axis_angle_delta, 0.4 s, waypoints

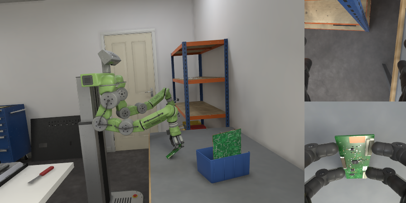R 501 -214 64, 14 3 -99, 22 -98 0, 39, tips 19 -28 132, 18 28 131, -18 21 129, -18 -22 130. L 589 472 154, 37 20 -91, 3 -98 -20, 126, tips 18 74 147, 18 -74 147, -18 -74 147, -18 74 147. Camera 338 -1460 555, 1 99 -14, 100 -2 -7

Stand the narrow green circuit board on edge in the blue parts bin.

right position: 5.4 -0.8 2.7; rotation: 0.23 -0.97 0.00 17.1; gripper: 2.4; thumb: 0.0 0.4 -0.2; index: 0.0 -0.8 -0.3; middle: 0.0 -0.1 -0.1; ring: 0.0 0.1 -0.1
left position: 0.0 0.0 0.0
